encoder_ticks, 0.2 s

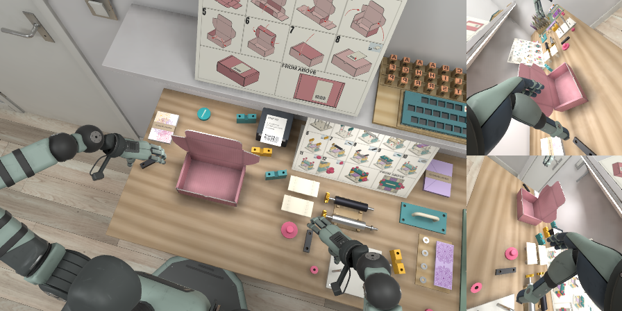R joints 115 95 97 118 84 -28 -107, 355 -360 1028, 0 -1 -100, 64 77 -1, 81, tips 13 -19 98, 18 98 99, 3 98 100, -10 99 97. L joints 163 48 19 123 19 -30 -78, 417 193 1039, 1 -1 -100, -42 91 -1, 81, tips 13 10 103, 18 -89 104, 3 -90 105, -10 -90 102. Torso joints 711. Base. Camera 185 -171 1980, 33 12 -94, 31 -95 -1
3361,3124,3149,3395,2998,1732,833,81,13,-19,98,18,98,99,3,98,100,-10,99,97,3906,2593,2262,3449,2268,1702,1158,81,13,10,103,18,-89,104,3,-90,105,-10,-90,102,711,0,0,2048

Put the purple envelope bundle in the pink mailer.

3360,3124,3148,3393,2998,1732,830,81,13,-19,98,18,98,99,3,98,100,-10,99,97,3904,2592,2263,3448,2268,1703,1160,81,13,10,103,18,-90,104,3,-89,105,-10,-90,102,711,-6,-34,2067
